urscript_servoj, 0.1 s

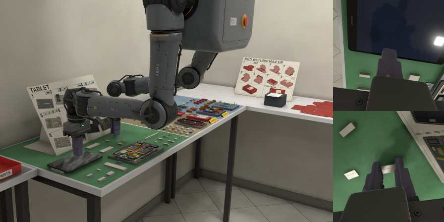R joints 21 -2 -14 61 -20 -81 -34, 526 -123 26, 0 0 -100, 92 -39 0, 21. L joints -3 -2 5 96 -22 -94 19, 410 235 62, 0 0 -100, 2 -100 0, 0. Torso joints 638. Base. Camera -557 1192 583, 50 -83 -26, -85 -53 3
servoj([0.3737, -0.0366, -0.2387, 1.0577, -0.3529, -1.4205, -0.5877]) # right
rq_move(197) # right
servoj([-0.0543, -0.0338, 0.0787, 1.6841, -0.3886, -1.6365, 0.3289]) # left
rq_move(255) # left
set_torso([0.638])
set_base([0.000, 0.000, 0.0000])

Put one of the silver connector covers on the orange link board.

servoj([0.3019, -0.0519, -0.2408, 1.2122, -0.3848, -1.5136, -0.5781]) # right
rq_move(203) # right
servoj([-0.0554, -0.0336, 0.0789, 1.6848, -0.3888, -1.6362, 0.3288]) # left
rq_move(254) # left
set_base([0.000, 0.000, 0.0001])
